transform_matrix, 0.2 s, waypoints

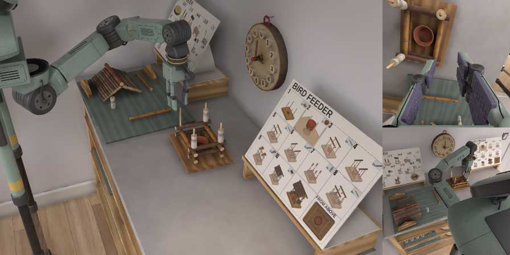R 672 -204 232, 1 0 -100, -98 -19 -1, 35. Base. Camera 233 -1358 982, 32 76 -57, 92 -38 1
matrix: 0.188 -0.982 0.014 0.672 -0.982 -0.188 0.001 -0.204 0.002 -0.014 -1.000 0.232; gripper: 0.035
base: 0.000 0.000 0.000

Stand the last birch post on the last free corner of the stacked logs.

matrix: 0.163 -0.987 0.006 0.653 -0.987 -0.162 0.004 -0.151 -0.003 -0.007 -1.000 0.215
